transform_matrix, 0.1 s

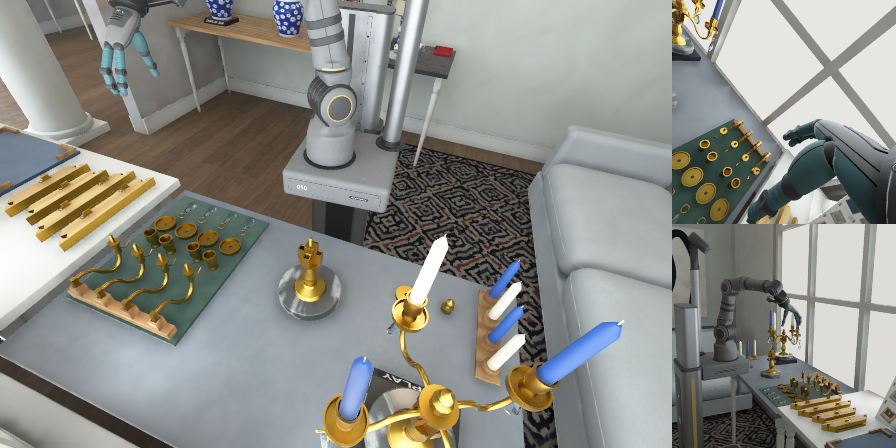R 303 -342 406, 0 0 -100, 100 0 0, 81, tips 13 -10 103, 20 89 104, 5 90 105. Base. Camera 814 164 656, -70 -13 -70, -25 97 7
matrix: -0.004 1.000 0.000 0.303 1.000 0.004 0.000 -0.342 0.000 0.000 -1.000 0.406; gripper: 0.081; thumb: 0.013 -0.010 0.103; index: 0.020 0.089 0.104; middle: 0.005 0.090 0.105
base: 0.000 0.000 0.000

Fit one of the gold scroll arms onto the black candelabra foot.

matrix: -0.003 1.000 0.000 0.304 1.000 0.003 -0.001 -0.342 -0.001 0.000 -1.000 0.406; index: 0.019 0.089 0.104
base: 0.042 0.014 -0.056
